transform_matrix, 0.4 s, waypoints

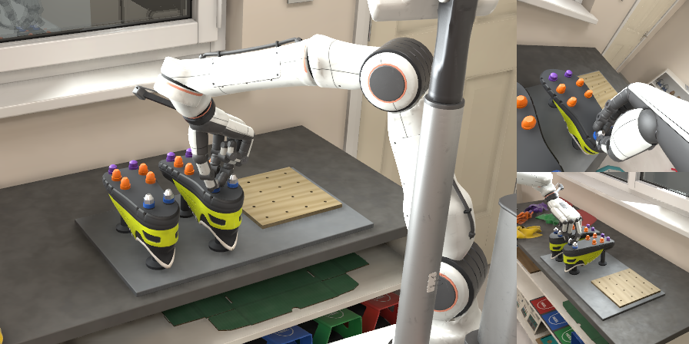R 574 208 185, 1 1 -100, 49 -87 -1, 6, tips 14 54 175, 33 77 176, 11 86 178, -14 60 80, -31 59 72. Base. Camera -889 862 981, 80 -41 -44, -44 -89 4
matrix: 0.870 0.493 0.011 0.574 0.493 -0.870 0.012 0.208 0.015 -0.005 -1.000 0.185; gripper: 0.006; thumb: 0.014 0.054 0.175; index: 0.033 0.077 0.176; middle: 0.011 0.086 0.178; ring: -0.014 0.060 0.080; little: -0.031 0.059 0.072
base: 0.000 0.000 0.000

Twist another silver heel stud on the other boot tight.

matrix: 0.988 -0.157 -0.005 0.571 -0.157 -0.988 0.009 0.206 -0.006 -0.008 -1.000 0.183; gripper: 0.000; thumb: 0.023 0.081 0.165; index: 0.032 0.069 0.173; middle: 0.008 0.070 0.172; ring: -0.014 0.061 0.079
